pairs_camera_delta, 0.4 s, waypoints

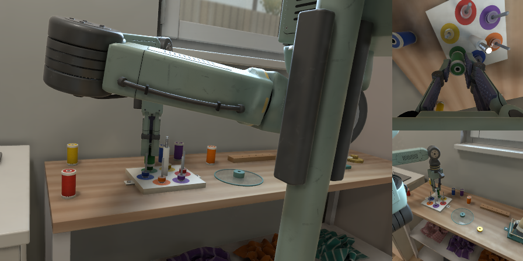R -121 43 812, -9 98 18, 13 19 -97, 27. Base. Camera 280, 9 -98 -18

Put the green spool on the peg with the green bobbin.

position x=+0 y=+2 z=+0 rotation rx=-0.2 ry=+0.5 rz=+0.3 grip=+10 | base forward=-1 left=-1 turn_left=+0.0
